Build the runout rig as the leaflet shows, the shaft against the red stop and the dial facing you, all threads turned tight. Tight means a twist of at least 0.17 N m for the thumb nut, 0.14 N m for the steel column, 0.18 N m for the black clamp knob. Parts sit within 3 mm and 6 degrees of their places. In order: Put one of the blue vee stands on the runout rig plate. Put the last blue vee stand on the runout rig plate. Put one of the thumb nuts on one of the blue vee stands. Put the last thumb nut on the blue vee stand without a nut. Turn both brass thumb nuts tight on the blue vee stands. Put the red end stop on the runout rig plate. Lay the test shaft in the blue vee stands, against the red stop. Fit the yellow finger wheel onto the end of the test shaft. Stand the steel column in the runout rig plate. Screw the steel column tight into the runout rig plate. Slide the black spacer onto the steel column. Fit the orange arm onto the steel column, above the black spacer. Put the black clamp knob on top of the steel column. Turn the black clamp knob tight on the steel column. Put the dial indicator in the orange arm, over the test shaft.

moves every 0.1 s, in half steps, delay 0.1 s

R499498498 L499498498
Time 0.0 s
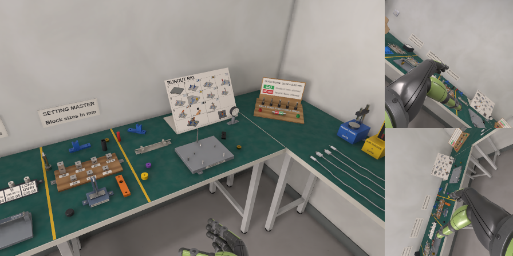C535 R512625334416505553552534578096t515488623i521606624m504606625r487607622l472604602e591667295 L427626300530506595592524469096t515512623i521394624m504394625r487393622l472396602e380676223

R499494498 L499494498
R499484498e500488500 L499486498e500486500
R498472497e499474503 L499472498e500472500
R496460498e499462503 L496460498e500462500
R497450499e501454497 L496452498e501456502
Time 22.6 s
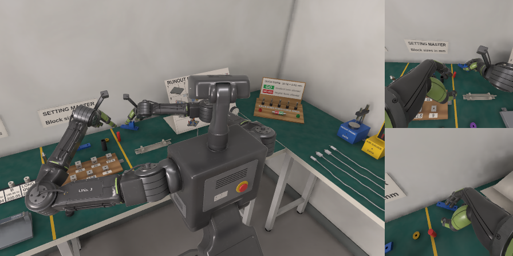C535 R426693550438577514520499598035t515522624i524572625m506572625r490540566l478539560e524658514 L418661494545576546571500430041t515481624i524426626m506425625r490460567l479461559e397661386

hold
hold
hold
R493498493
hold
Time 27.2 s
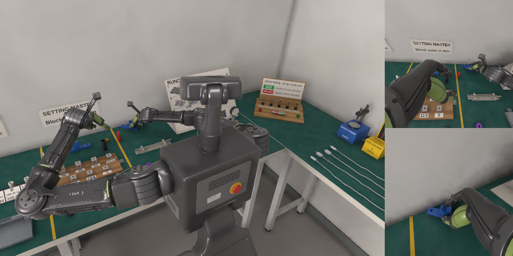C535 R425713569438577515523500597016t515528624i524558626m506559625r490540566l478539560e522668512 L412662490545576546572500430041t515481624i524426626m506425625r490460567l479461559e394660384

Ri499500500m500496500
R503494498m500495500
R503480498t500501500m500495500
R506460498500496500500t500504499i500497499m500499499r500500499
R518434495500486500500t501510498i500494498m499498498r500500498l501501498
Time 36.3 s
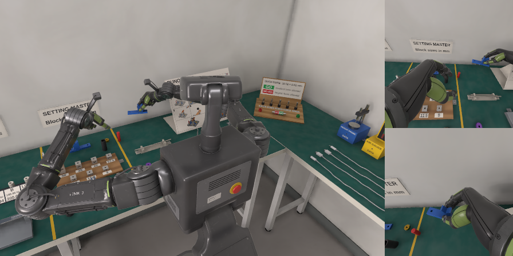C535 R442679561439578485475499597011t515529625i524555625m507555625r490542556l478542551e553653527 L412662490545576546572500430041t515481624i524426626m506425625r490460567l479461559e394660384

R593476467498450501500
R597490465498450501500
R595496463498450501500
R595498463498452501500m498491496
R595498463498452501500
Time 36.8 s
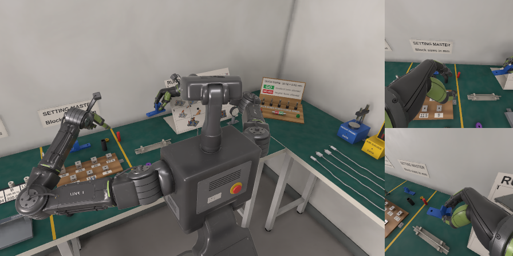C535 R465673551451577460437500578011t515529625i524555625m507555625r490543556l478542551e577656527 L412662490545576546572500430041t515481624i524426626m506425625r490460567l479461559e394661383

R595498463500452500500
R594498461500452500500e543510488
R594498461497450499500e542504487
R594498461497450499500
R594498461497452499500
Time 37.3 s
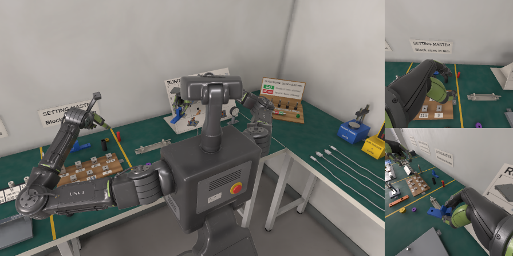C535 R494673539475577441408500538011t515529625i524555625m506554625r490543556l478542551e591659523 L412662490545576546572500430041t515481624i524426626m506425625r490460567l479461559e394661384

R594498461498452501500
R592506461500450500500
R590518462499450498500
R585536462499450498500
R578550465497448499500
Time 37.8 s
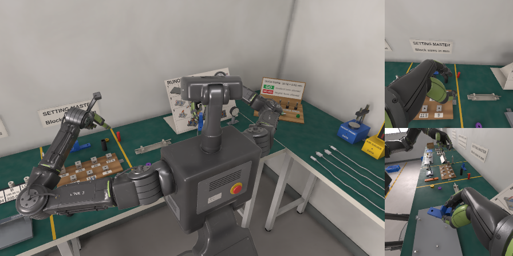C535 R517675529501577437400500498011t515529625i524555625m506554625r490543556l478542551e600661520 L412662490545576546572500430041t515481624i524426626m506425625r490460567l479461559e394661384

R571562465497450499500
R566572469499452498500e509520492
R551568476499460498500e506514494
R527550487500478500500
R508534494
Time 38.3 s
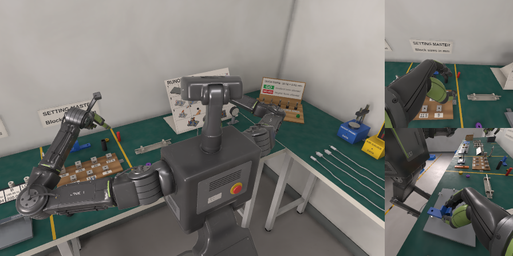C535 R539693520531577444412500452011t515529625i524555625m506554625r490543556l478542551e603666517 L412662490545576546572500430041t515481624i524426626m506425625r490460567l479461559e394661384

R502526496
R501516497
R502508499
hold
R499498498
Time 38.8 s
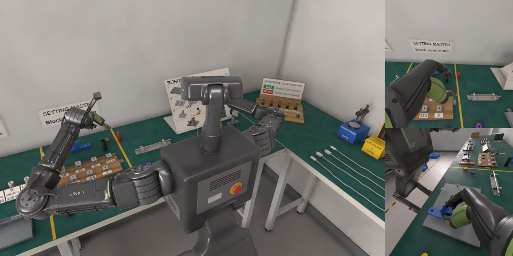C535 R541700520533577445414500449011t515529625i524555625m506554625r490543556l478542551e603668517 L412662490545576546572500430041t515481624i524426626m506425625r490460567l479461559e394661384

hold
hold
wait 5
R499498498
hold
hold
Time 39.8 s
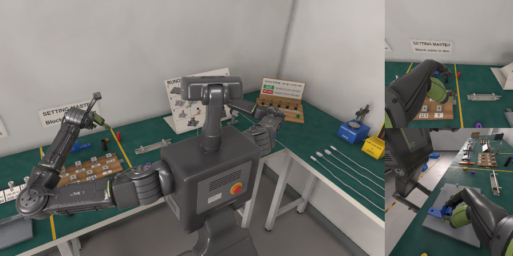C535 R540700519533577445414500449011t515529625i524555625m506554625r490543556l478542551e603668517 L412662490545576546572500430041t515481624i524426626m506425625r490460567l479461559e394661384

hold
R498498487498494501500
R497498478497490502500
R498498482497494502500
hold
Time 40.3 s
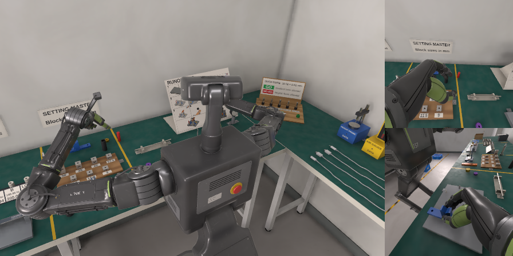C535 R540700517535576445416499446011t515529625i524555625m506554625r490543556l478542551e603669517 L412662490545576546572500430041t515481624i524426626m506425625r490460567l479461559e394661384

hold
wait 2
R502502499
R502504499
R502504499
R500502500t501516495i498493498m500492495
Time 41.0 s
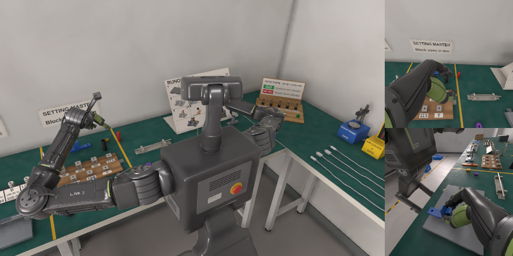C535 R540700517534576445416498446011t515529625i524555625m506554625r490543556l478542551e603669517 L412662490545576546572500430041t515481624i524426626m506425625r490460567l479461559e394661384

R501502497
hold
R503500498
R503500501
R500502500
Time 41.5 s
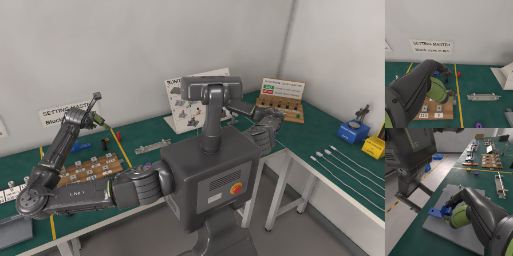C535 R540701517534576445416498446011t515529625i523555626m506554625r490543556l478542551e603669517 L412662490545576546572500430041t515481624i524426626m506425625r490460567l479461559e394661384

hold
R499502498
R501504497
R502504496
hold
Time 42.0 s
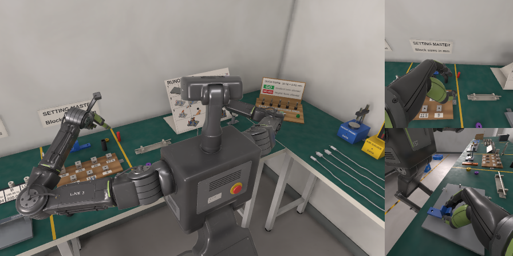C535 R539702517534576445416498446011t515529625i523555626m507554625r490543556l478542551e603670517 L412662490545576546572500430041t515481624i524426626m506425625r490460567l479461559e394661384

hold
R500498500
hold
hold
R499500498500498500500
